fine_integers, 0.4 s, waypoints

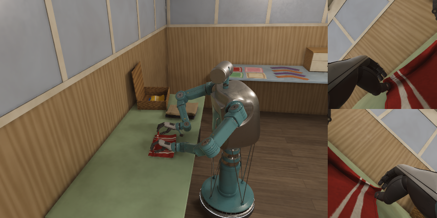R 560 -113 42, 72 -15 -67, 66 -14 74, 20, tips 15 30 124, 21 67 126, 4 64 125. L 615 131 43, 72 -18 -67, -65 17 -74, 19, tips 15 -30 124, 21 -65 126, 4 -64 126. Base. Camera 623 1562 1040, -5 -90 -43, -100 8 -3
55980,-11320,4237,18706,15174,6712,2009,1484,3033,12401,2120,6687,12610,436,6397,12478,61518,13133,4260,-15268,19631,-8708,1940,1532,-2990,12401,2116,-6479,12627,400,-6381,12586,0,0,0

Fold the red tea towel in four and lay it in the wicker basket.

56364,-11550,4637,18701,15194,6696,2726,1491,2562,12396,2118,6827,12496,443,6868,12493,61917,13103,4660,-15358,19674,-8715,2679,1536,-2560,12457,2115,-6780,12512,404,-6807,12519,-15,6,1
